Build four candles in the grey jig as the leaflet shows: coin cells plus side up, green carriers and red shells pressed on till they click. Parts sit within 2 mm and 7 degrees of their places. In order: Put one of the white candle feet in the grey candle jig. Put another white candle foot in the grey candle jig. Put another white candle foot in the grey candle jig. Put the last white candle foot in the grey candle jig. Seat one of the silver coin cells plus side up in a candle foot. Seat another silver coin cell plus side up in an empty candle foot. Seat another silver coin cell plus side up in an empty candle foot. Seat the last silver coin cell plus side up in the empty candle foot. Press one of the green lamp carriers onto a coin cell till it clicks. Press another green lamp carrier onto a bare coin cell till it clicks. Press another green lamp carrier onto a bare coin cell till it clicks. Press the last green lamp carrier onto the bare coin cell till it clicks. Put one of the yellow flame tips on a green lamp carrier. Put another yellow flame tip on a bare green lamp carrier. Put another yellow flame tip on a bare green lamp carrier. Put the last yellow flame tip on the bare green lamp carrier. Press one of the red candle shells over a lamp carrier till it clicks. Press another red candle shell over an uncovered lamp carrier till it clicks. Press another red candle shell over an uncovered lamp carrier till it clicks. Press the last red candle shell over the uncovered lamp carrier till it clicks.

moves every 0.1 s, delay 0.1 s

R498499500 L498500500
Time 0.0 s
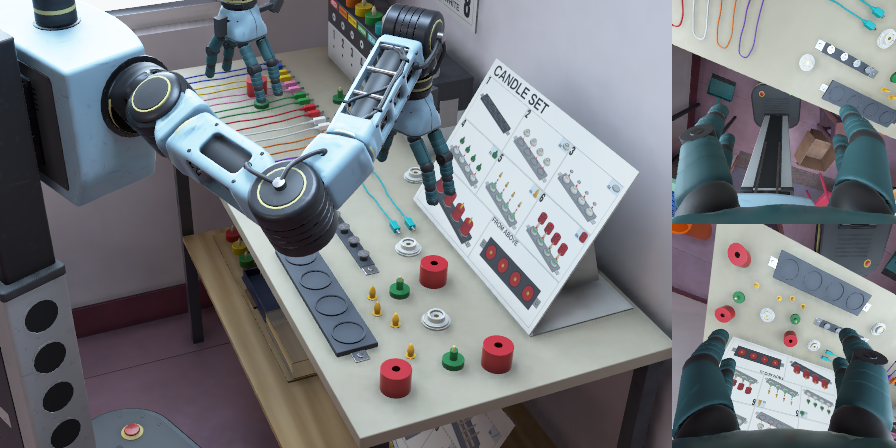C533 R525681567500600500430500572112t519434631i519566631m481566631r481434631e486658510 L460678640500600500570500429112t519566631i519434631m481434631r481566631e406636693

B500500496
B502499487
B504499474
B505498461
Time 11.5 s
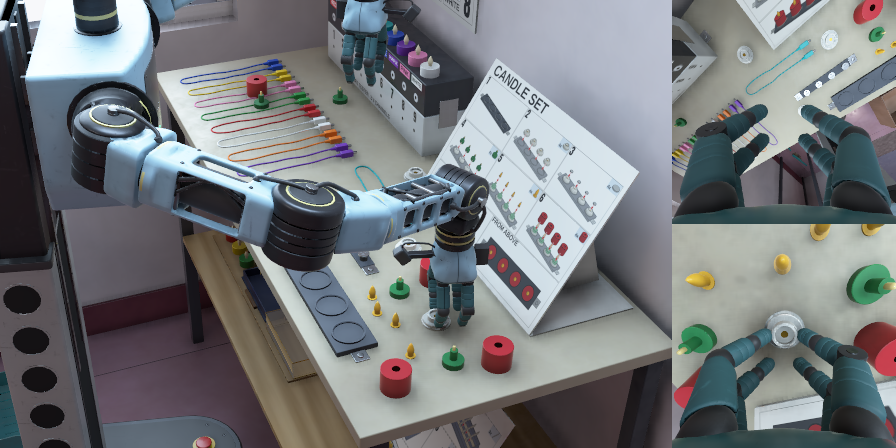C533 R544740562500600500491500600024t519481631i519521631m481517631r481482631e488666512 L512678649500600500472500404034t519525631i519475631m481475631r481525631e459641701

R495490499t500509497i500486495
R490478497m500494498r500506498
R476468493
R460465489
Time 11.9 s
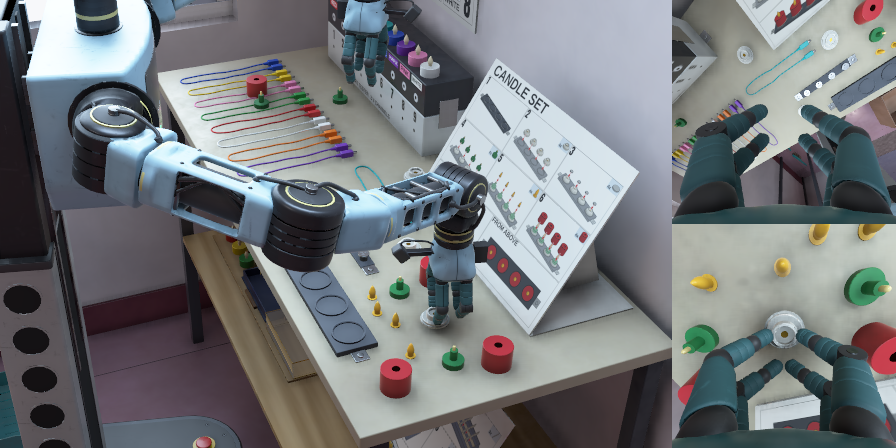C533 R542737561500600500491500600022t519482630i519520631m481508627r481492627e487664509 L512678649500600500472500404034t519525631i519475631m481475631r481525631e459641701

R445470485e478484458 L498499500
R435480481
R432494481
R435506482
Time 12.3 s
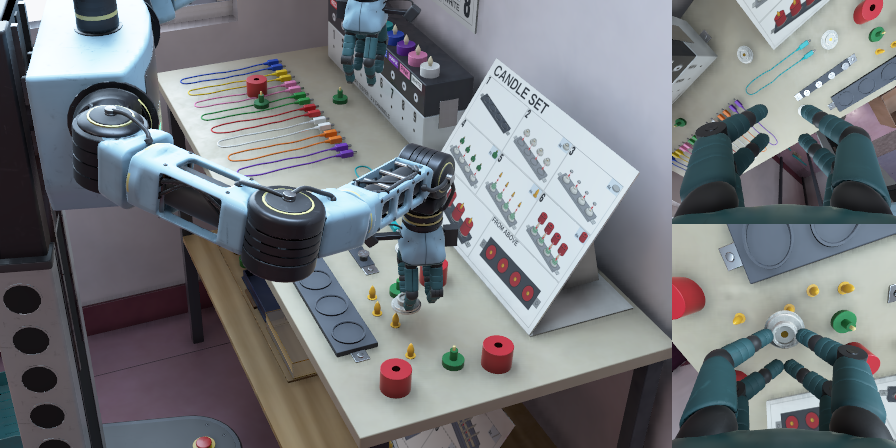C533 R526728557501600500491500600022t519482630i519520631m481508627r481492627e479660494 L512678649500600500472500404034t519525631i519475631m481475631r481525631e459641701

R448516486
R464521490
R479517495
R489510498
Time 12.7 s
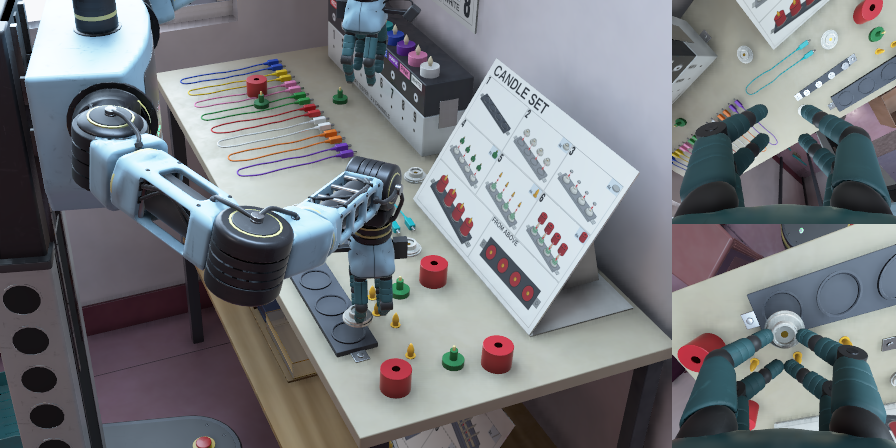C533 R511733553501600500491500600022t519482630i519520631m481507627r481492627e472661488 L512678649500600500472500404034t519525631i519475631m481475631r481525631e459641701

hold
hold
hold
hold
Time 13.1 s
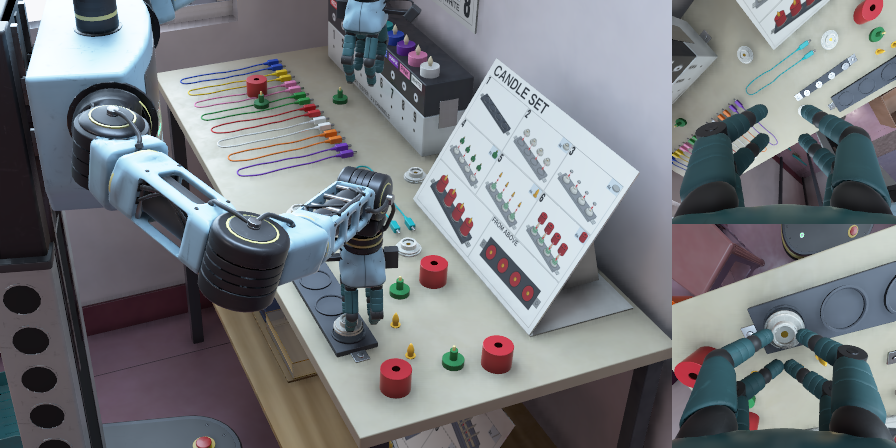C533 R509735552500600500491500600022t519482630i519520631m481507627r481492627e472662488 L512678649500600500472500404034t519525631i519475631m481475631r481525631e459641701

R499503500
R500507500
R499509500
R499508500t500506498i500490497
R499505500t500502499i500496499
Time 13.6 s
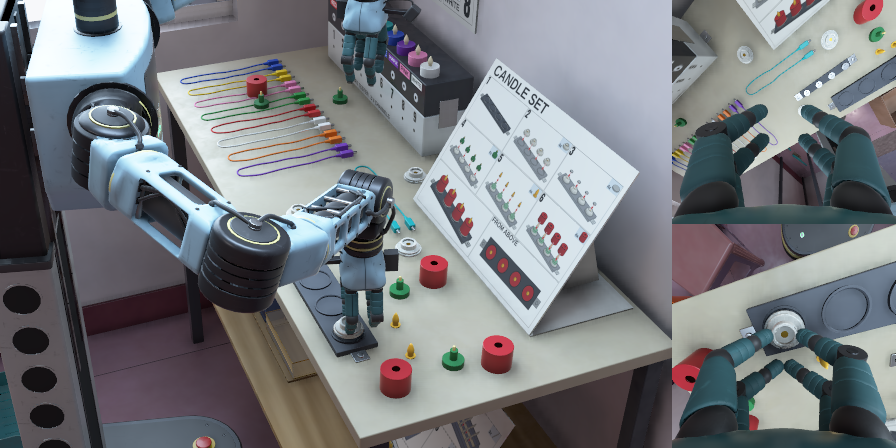C533 R509737552500600500491500600022t519482630i519520631m481507627r481492627e472663488 L512678649500600500472500404034t519525631i519475631m481475631r481525631e459641701

Rt500499500i500501500m500501500r500499500
Rt500497500i500503500m500503500r500497500
Rt500495500i500505500m500506501r500494501
Rt500494500i500506500m500512502r500489502
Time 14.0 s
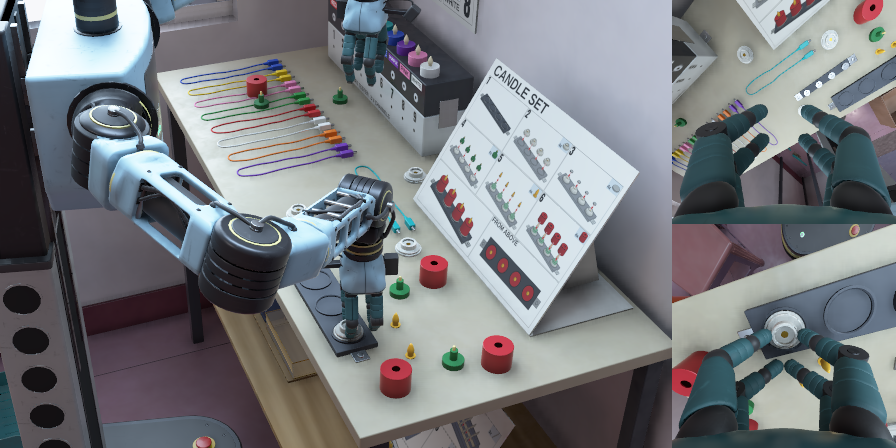C533 R509738552500600500491500600027t519479631i519522631m481509627r481490627e472663488 L512678649500600500472500404034t519525631i519475631m481475631r481525631e459641701

Rt500497500i500504500m500512503r500488503
Ri500501500m500511503r500490503
Ri500499500r500493502
Rm500504501
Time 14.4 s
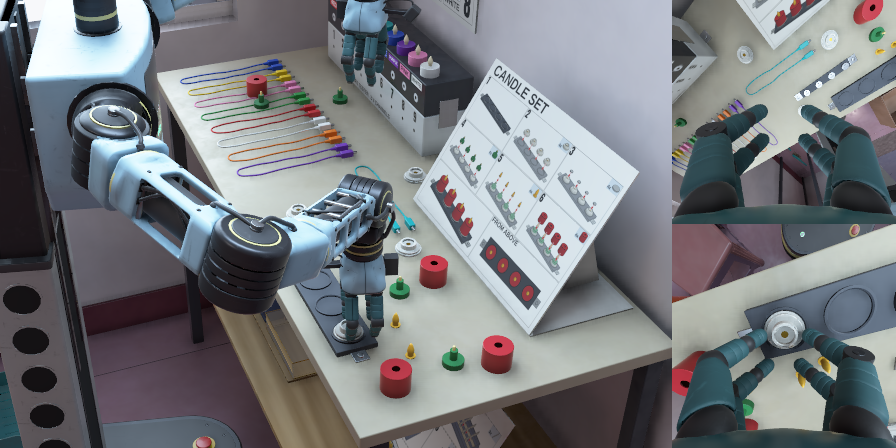C533 R509738552500600500491500600035t519475631i519527631m481522630r481479630e472663488 L512678649500600500472500404034t519525631i519475631m481475631r481525631e459641701

hold
Ri500499500
hold
Rr500499500
hold
R499498501
R502490506
R505481514
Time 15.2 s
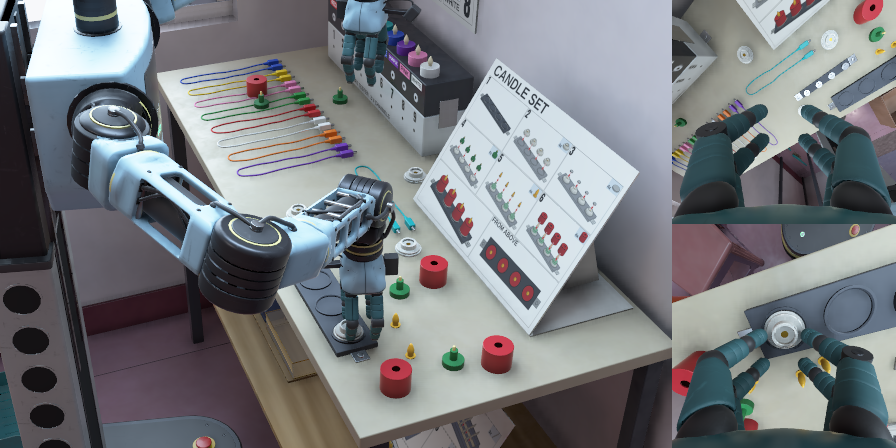C533 R509738552500600500491500600034t519475631i519525631m481524631r481475631e472663488 L512678649500600500472500404034t519525631i519475631m481475631r481525631e459641701

R512476529e521493521
R519476544e531494535
R525480558e538497550
R528485566e538498558
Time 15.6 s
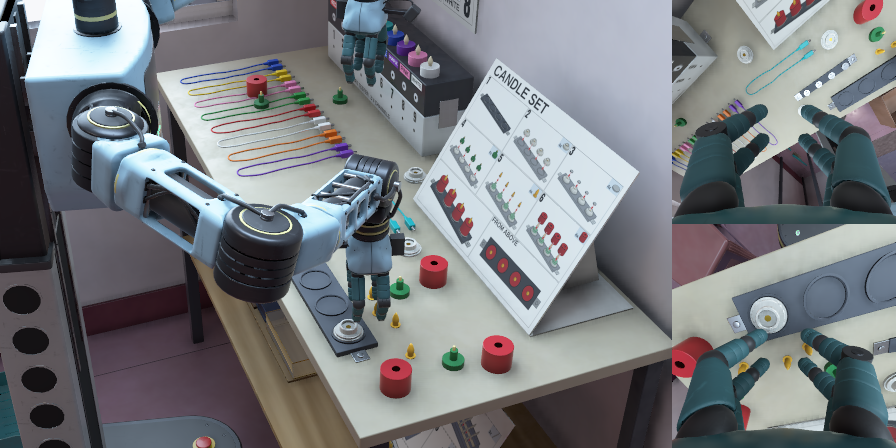C533 R513731561500600500491500600034t519475631i519525631m481524631r481475631e480661497 L512678649500600500472500404034t519525631i519475631m481475631r481525631e459642701

R529491570
R530495572
R530499572
R530503571501500499500
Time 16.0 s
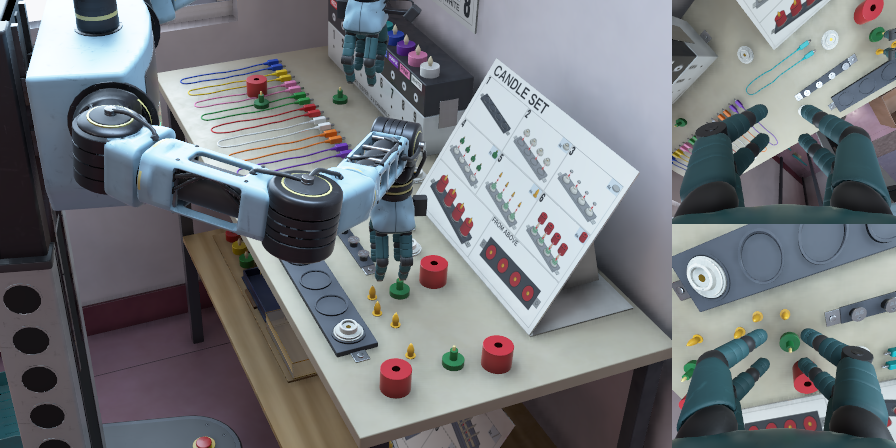C533 R523728583499600499491501600034t519475631i519525631m481524631r481475631e491662518 L512678649500600500472500404034t519525631i519475631m481475631r481525631e459641701

R528508568
R525513562
R520518549
R514519536
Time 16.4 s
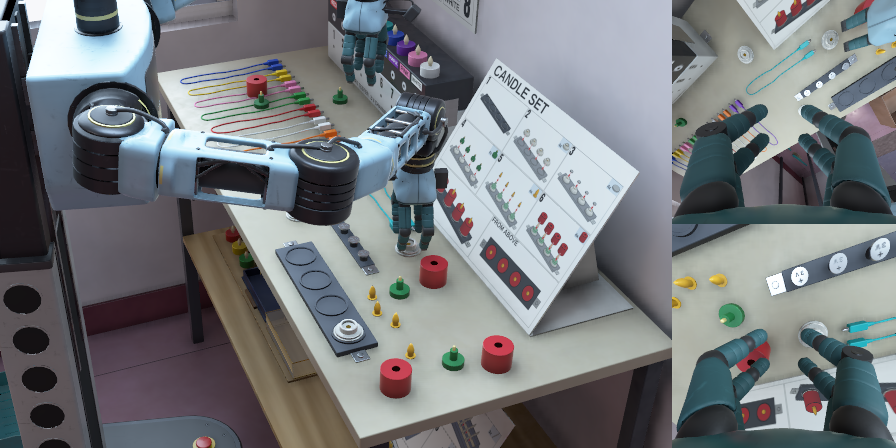C533 R533731604498600499491501600034t519475631i519525631m481524631r481475631e493665542 L512678649500600500472500404034t519525631i519475631m481475631r481525631e459641701

R507515520
R503509509
hold
hold
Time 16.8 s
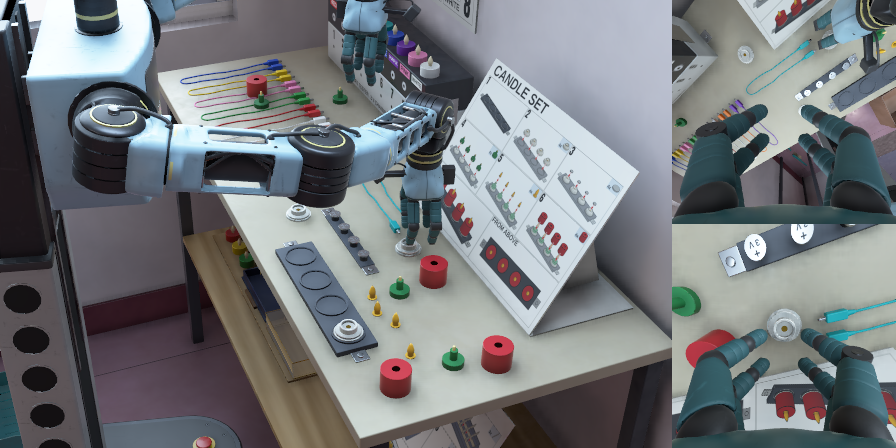C533 R536735611499600500491500600034t519475631i519525631m481524631r481475631e492667549 L512678649500600500472500404034t519525631i519475631m481475631r481525631e459641701

hold
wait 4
R500500498
hold
hold
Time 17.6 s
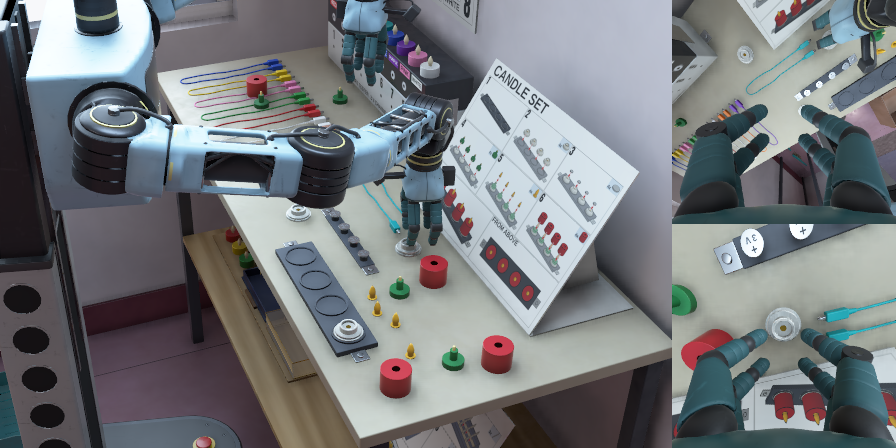C533 R536736611500600500491500600034t519475631i519525631m481524631r481475631e492667549 L512678649500600500472500404034t519525631i519475631m481475631r481525631e459641701

R499499499
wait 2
R498506499
R498512499
R498514499
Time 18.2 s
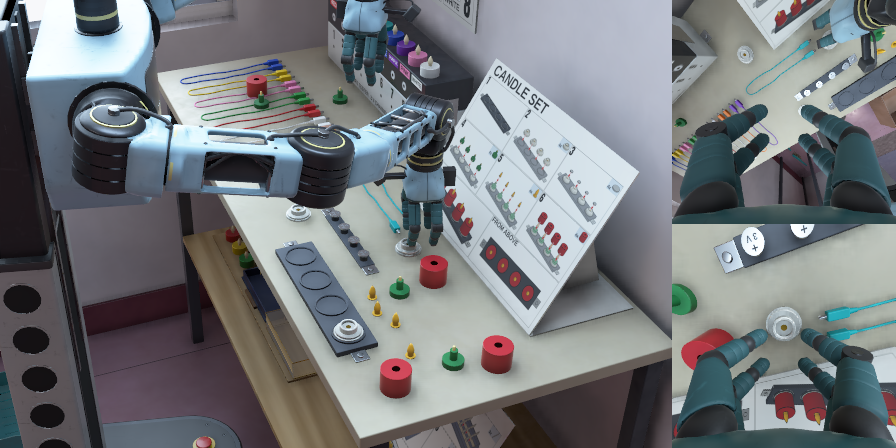C533 R536736611500600500491500600034t519475631i519525631m481524631r481475631e492668550 L512678649500600500472500404034t519525631i519475631m481475631r481525631e459641701

R499511499t500504500i500495500m500496500r500504500
R499507499
R499504499i500495500
Rt500504500i500495500m500496500r500504500
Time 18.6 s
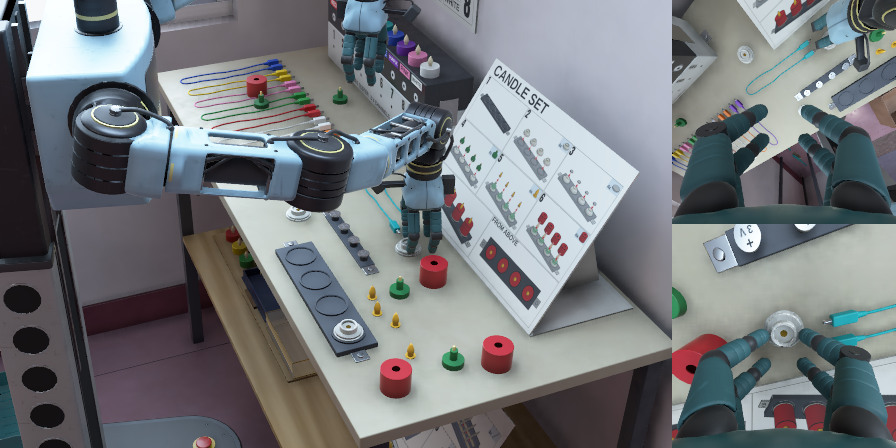C533 R536740611500600500491500600028t519478631i519522631m481522631r481478631e491669550 L512678649500600500472500404034t519525631i519475631m481475631r481525631e459641701

Rt500499500i500501500r500504500
Ri500501500m500496501
R498499498t500501500i500497499m500499500r500501500
R495492495t500505499i500492498m500495498r500504498e503493493
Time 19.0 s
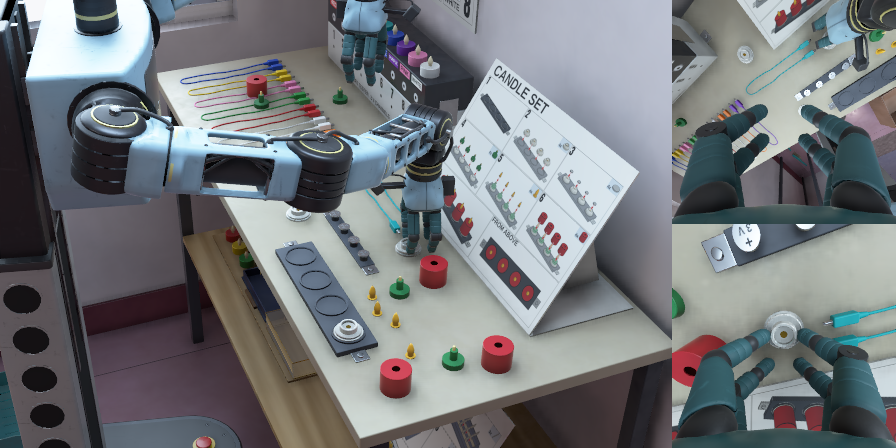C533 R536740611500600500491500600027t519478631i519521631m481517631r481482631e491670550 L512678649500600500472500404034t519525631i519475631m481475631r481525631e459641701

R491485489t500508498i500487496m500491496r500509497
R483479478t500509497i500486495m500490496r500510496
R475477467r500508497
R467479458t500509498i500487496
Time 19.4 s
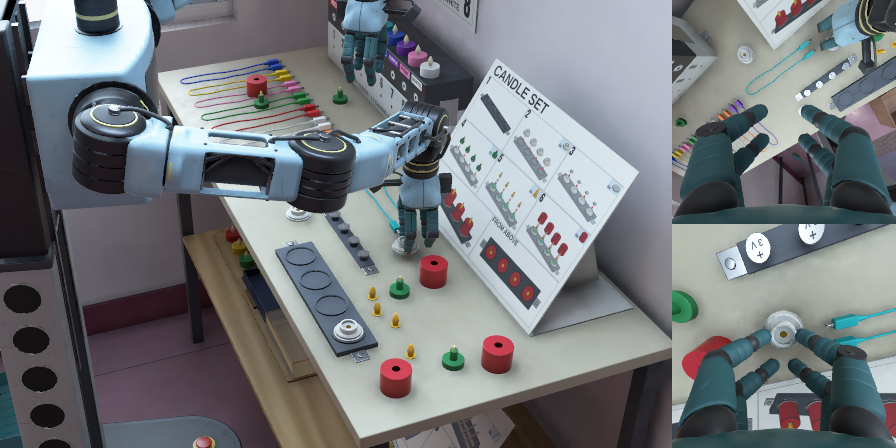C533 R533736608501600500491500600023t519480630i519519631m481509627r481490628e493666541 L512678649500600500472500404034t519525631i519475631m481475631r481525631e459641701

R462482453r500502500
R460486450
R459489448e488490439
R458493448
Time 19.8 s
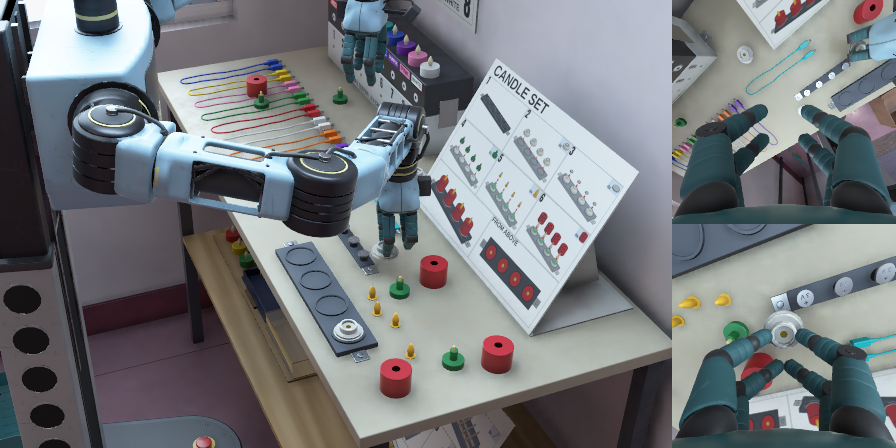C533 R522731593501600501491500600023t519481631i519519631m481507627r481492627e491663520 L512678649500600500472500404034t519525631i519475631m481475631r481525631e459641701

R458496448
R460502451
R463506455
R470512464
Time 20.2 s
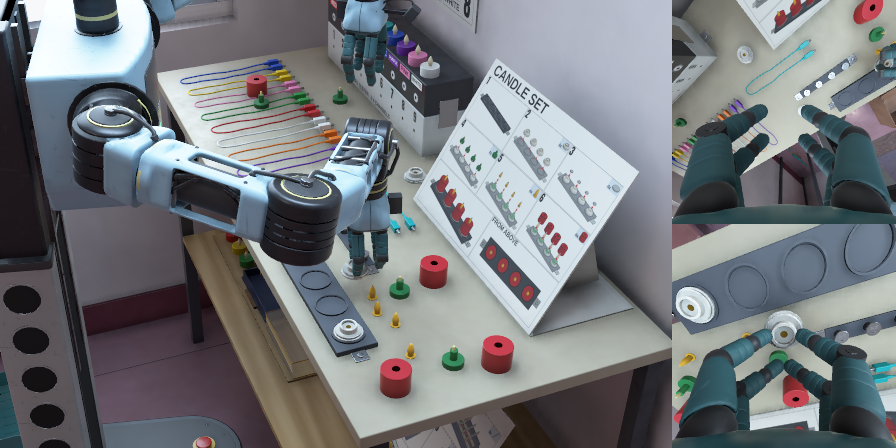C533 R509730578501600501491499600023t519481631i519519631m481507627r481492627e485662504 L512678649500600500472500404034t519525631i519475631m481475631r481525631e459642701

R478515474
R487512485
hold
R497503497
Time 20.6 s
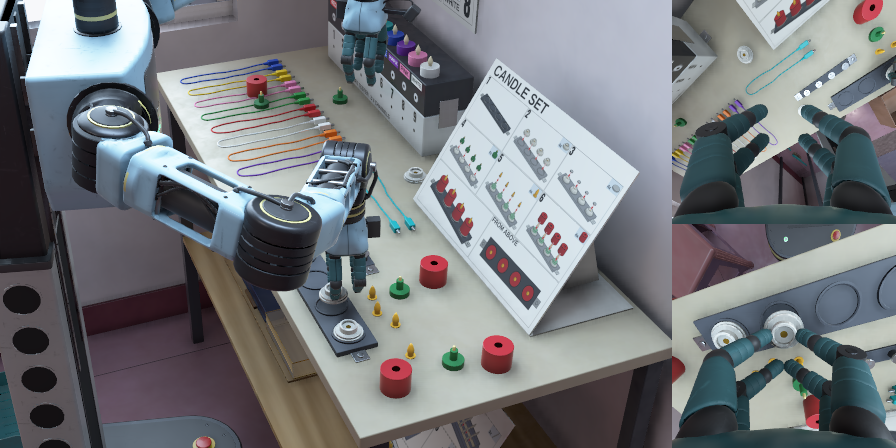C533 R503734570500600501491499600023t519481631i519519631m481507627r481492627e481663498 L512678649500600500472500404034t519525631i519475631m481475631r481525631e459642701

hold
hold
hold
R499503500
R499507500
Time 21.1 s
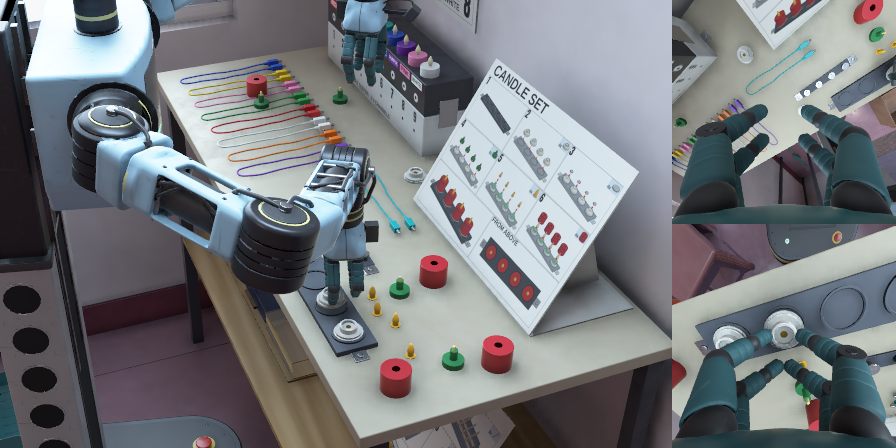C533 R502735569500600500491500600023t519481631i519519631m481507627r481492627e480663497 L512678649500600500472500404034t519525631i519475631m481475631r481525631e459641701

R499509500
R500508500t500506498i500489497
Rt500502499i500496499
Rt500499500i500501500m500501500r500499500
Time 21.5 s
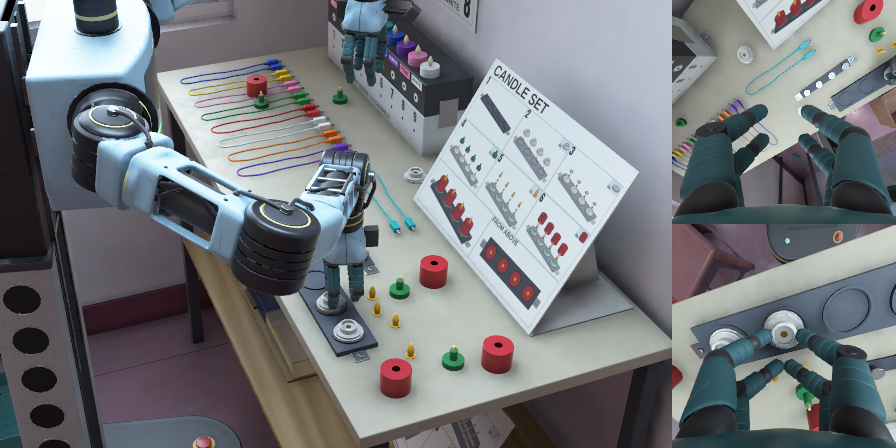C533 R502737569500600500491500600023t519481631i519520631m481507627r481492627e480664498 L512678649500600500472500404034t519525631i519475631m481475631r481525631e459641701

R499501500t500496500i500503499m500503500r500497500
Rt500495500i500505499m500506500r500494500
Rt500494500i500505499m500512502r500488502
Rt500498500i500502500m500512503r500488503
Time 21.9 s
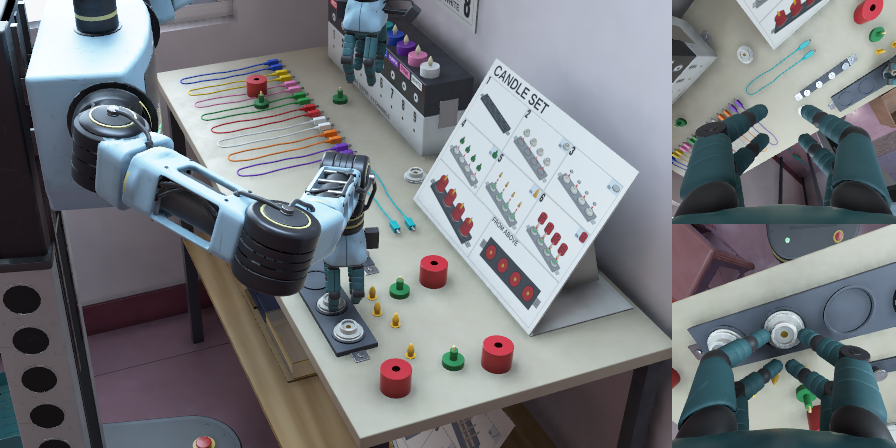C533 R502738569500600500491500600031t519476631i519524630m481511627r481489627e481664498 L512678649500600500472500404034t519525631i519475631m481475631r481525631e459641701

Rm500511504r500490503
Rr500493502
Rm500504501
hold
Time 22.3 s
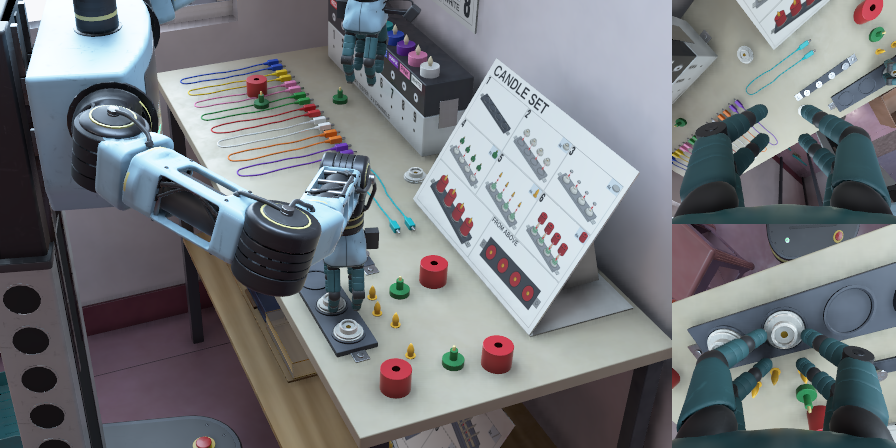C533 R502738569500600500491500600034t519475631i519525631m481523631r481477631e480664498 L512678649500600500472500404034t519525631i519475631m481475631r481525631e459641701

Rm500502500
hold
hold
Rr500499500
hold
R499500501
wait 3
R504490501500493500500t500504500i500496500m500496500r500504500 L500510501
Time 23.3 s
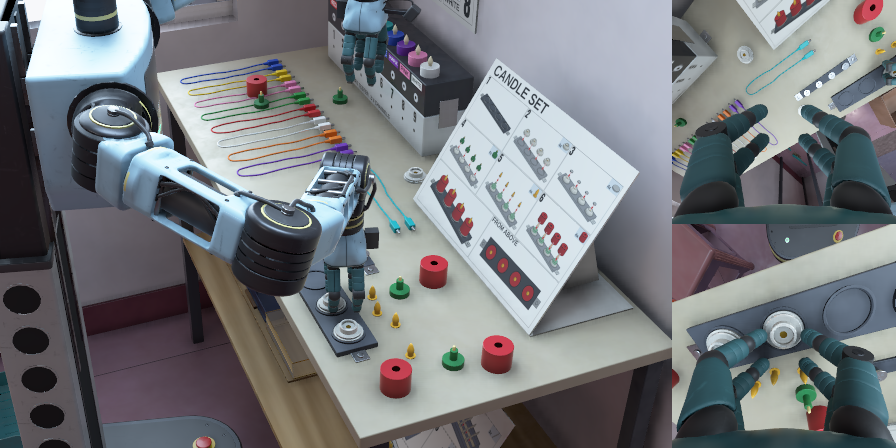C533 R502738569500600500491500600034t519475631i519525631m481525631r481475631e481665498 L512678649500600500472500404034t519525631i519475631m481475631r481525631e459641701

R512480501500486500500t500502500 L501523503
R525470502500481500500t500503500 L506539508
R539465503500479500500i500497499m500496499r500504499 L511550514
R550464504500478500500t500499500i500501500m500500501r500499500e513484518 L518556520
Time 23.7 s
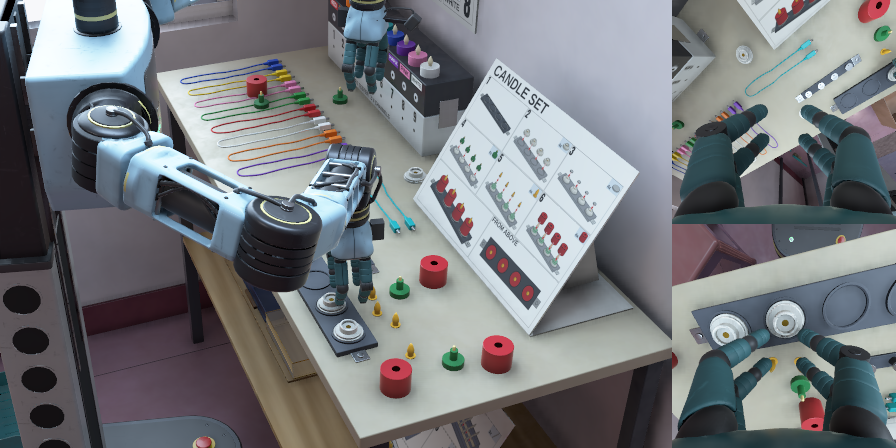C533 R506733570500600500480500598028t519478631i519522630m481522631r481478631e481663499 L513684650500600500472500404034t519525631i519475631m481475631r481525631e459644702

R558464505500478500500t500502499i500496499m500495499r500505499e516483524 L522559525
R563467505500478499500t500499501i500502501m500501501r500499501 L526559530
R564470505500478499500t500503500i500497500m500496499r500504500 L528559532
R564475505500478499500t500506499i500492498m500492497r500508498 L530558534e506520494
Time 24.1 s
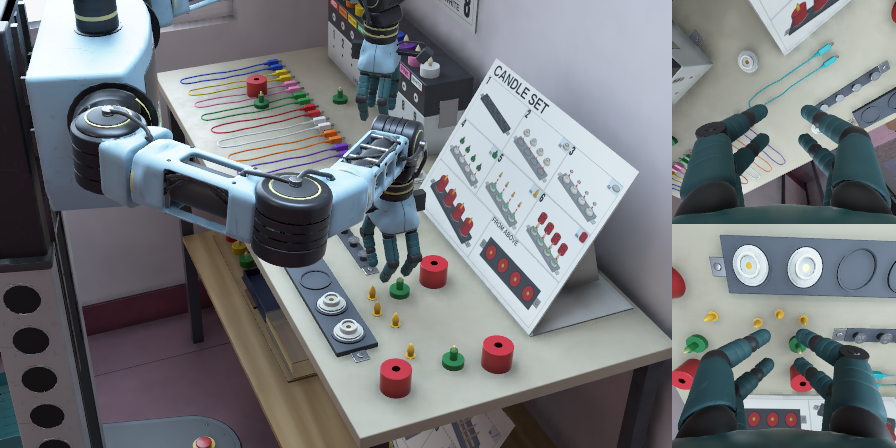C533 R526721571499600500455500589026t519478631i519520630m481519631r481481631e487657507 L521704658499600500472499404034t519525631i519475631m481475631r481525631e459653703

R560482505500478499500t500501500i500501500m500502500r500498500 L529558533
R549493504500478499500t500498501i500503501r500496501 L527557531
R537502502500479498500 L523555526
R522506501500484498500 L516548519
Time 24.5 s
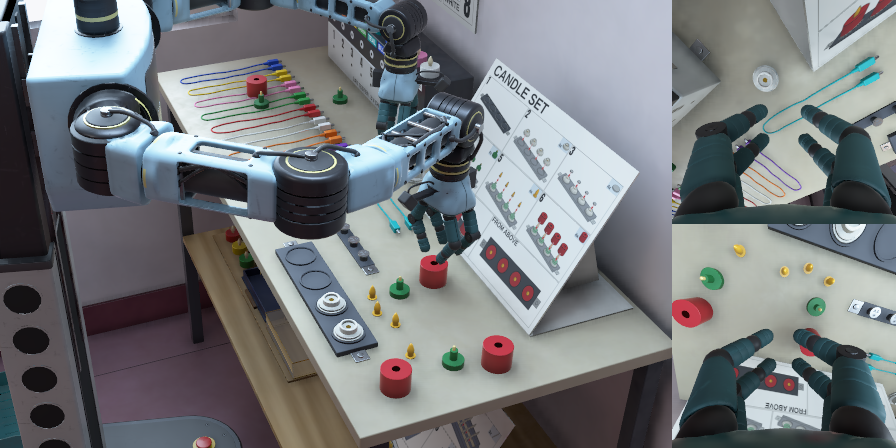C533 R544716573498600500435499576023t519480631i519519630m481519630r481481631e491656519 L530723668499600499472499404034t519525631i519475631m481475631r481525631e462660699

L510539512
L504525506
L501513503
hold
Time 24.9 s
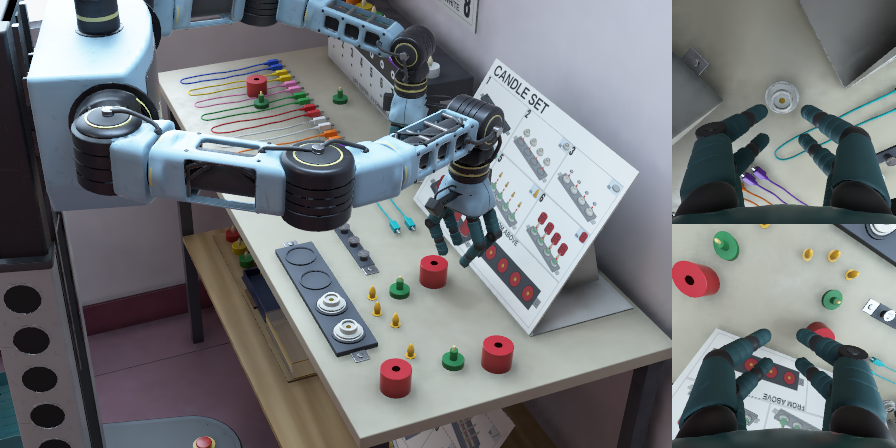C533 R548718573500600500427500568025t519479631i519521631m481521631r481479631e492657521 L534735672499600500472500404034t519525631i519475631m481475631r481525631e463664697

hold
L499500500500500499500
hold
hold
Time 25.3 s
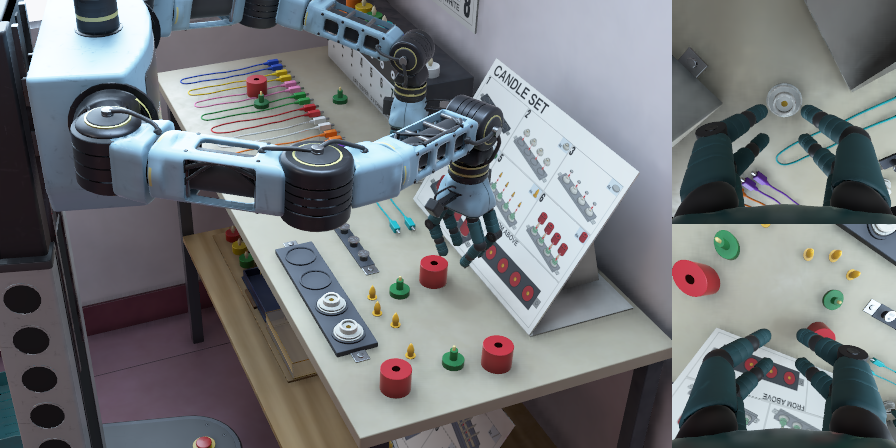C533 R548718573500600500427500568025t519479631i519521631m481521631r481479631e492657521 L534736672500600500472500404034t519525631i519475631m481475631r481525631e463664697

L499506499
L499512499
L499514499
L499512499t500495500i500505500m500505500r500495500
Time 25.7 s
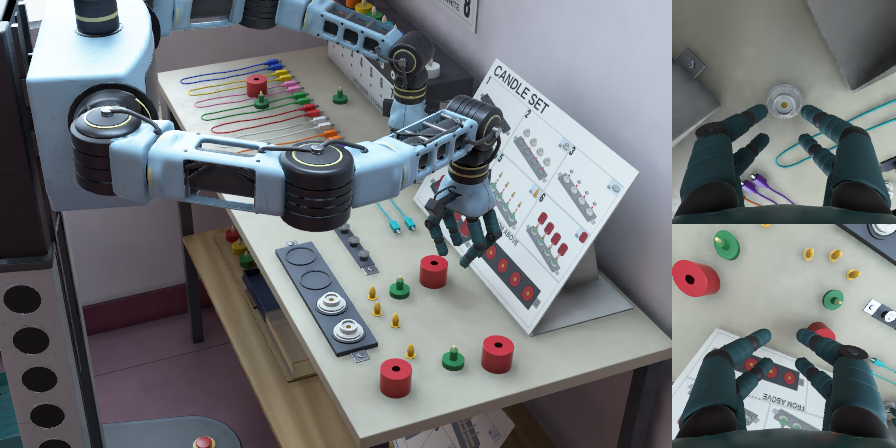C533 R548718573500600500427500568025t519479631i519521631m481521631r481479631e492657521 L534738672500600500472500404034t519525631i519475631m481475631r481525631e463666697

L499508500
Lt500495500i500505500m500505500r500495500
Lt500495500i500505500m500505500r500495500
Lt500498499i500503499m500502499r500498499
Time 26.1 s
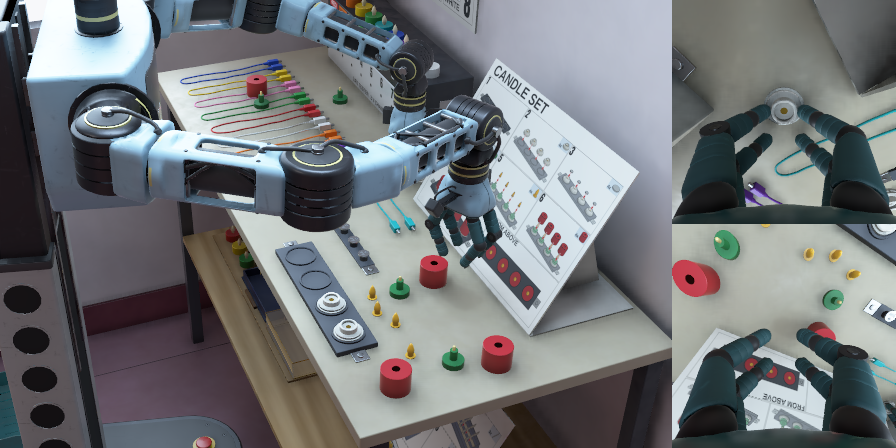C533 R548718573500600500427500568025t519479631i519521631m481521631r481479631e492657521 L534740672500600500472500404026t519521631i519479631m481480631r481520631e463666696

Lt500496498i500508497m500506498r500494498
L499499500t500493497i500513495m500510496r500490496
L499490499t500491497i500513495m500510496r500490496
L499479499i500513496m500508497r500492497
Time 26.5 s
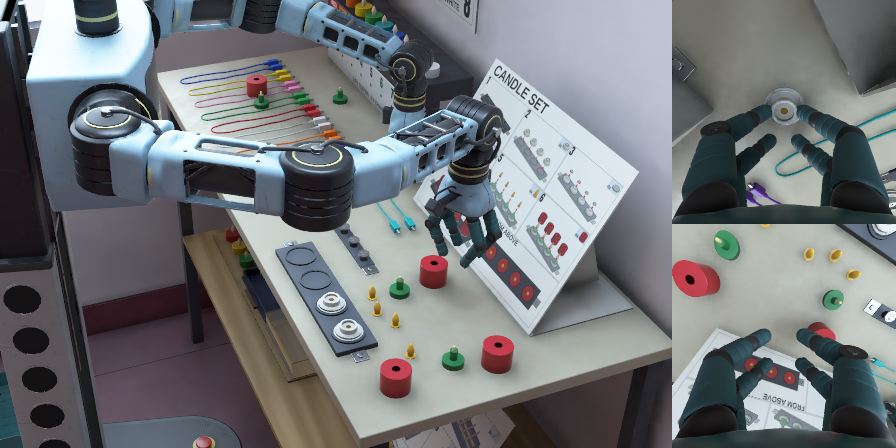C533 R548718573500600500427500568025t519479631i519521631m481521631r481479631e492657521 L534740672500600500472500404023t519520630i519481630m481488629r481512629e463666697

L499466499m500504499r500496499
L497458498
L494453492
L489454482
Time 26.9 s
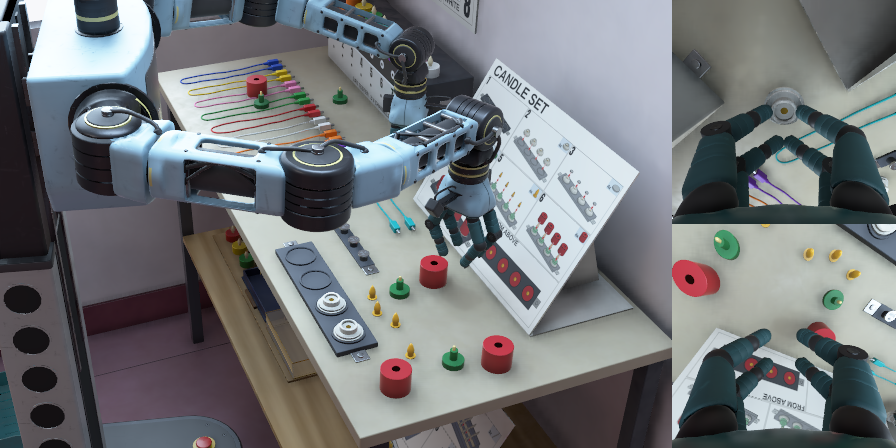C533 R548718573500600500427500568025t519479631i519521631m481521631r481479631e492657521 L534732672501600500472500404023t519519630i519481631m481492627r481508627e462663698

L481460467
L473468453
L467479443
L464488437
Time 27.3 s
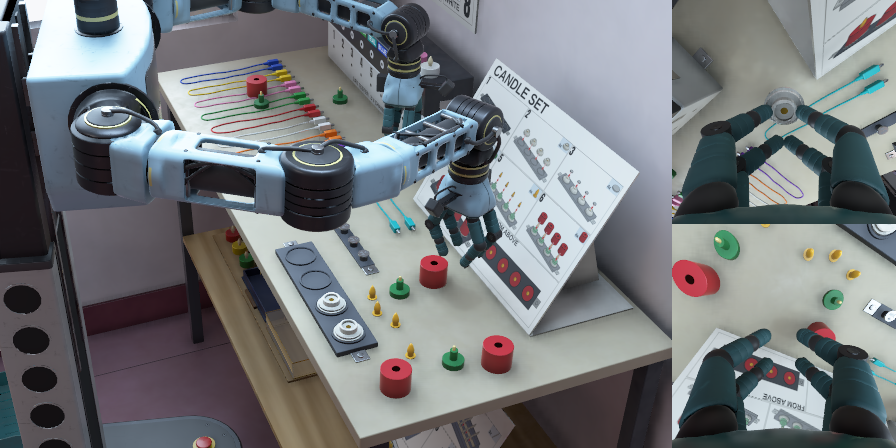C533 R548718573500600500427500568025t519479631i519521631m481521631r481479631e492657521 L528718662501600500472500404023t519519630i519481631m481492627r481508627e461657700

L463495435
L463500435
L463504434e516501479
L463507434
